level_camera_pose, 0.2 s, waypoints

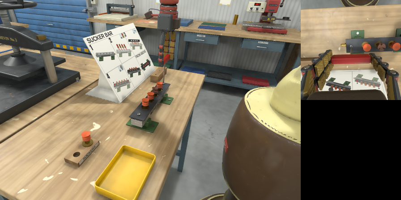R 68 262 756, 0 100 2, -38 1 -92, 89. Camera 445, 1 53 85, 100 -2 0
R517566439500600502462501408089

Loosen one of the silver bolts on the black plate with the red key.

R517567439500600502463501407076
